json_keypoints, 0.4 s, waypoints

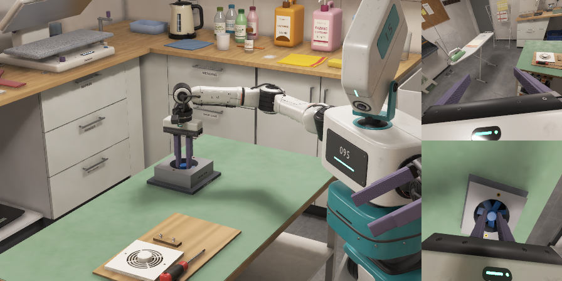R 384 -653 60, 0 0 -100, 72 -69 0, 28. L 402 492 426, 85 -26 -46, -34 -94 -9, 128. Base. Camera 1040 1417 993, -32 -88 -36, -94 35 -1
{"right": {"points": [383.6, -652.6, 180.1, 366.5, -636.0, 60.1, 401.1, -669.4, 60.2]}, "left": {"points": [300.6, 523.2, 481.8, 377.1, 422.5, 419.5, 427.2, 561.1, 432.7]}, "base": [0.0, 0.0, 0.000]}

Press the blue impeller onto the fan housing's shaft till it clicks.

{"right": {"points": [383.7, -652.7, 180.1, 359.7, -629.5, 60.1, 408.0, -676.1, 60.1]}, "left": {"points": [300.7, 523.3, 481.2, 377.1, 422.5, 418.9, 427.3, 561.1, 432.1]}, "base": [-0.3, 0.1, 0.000]}
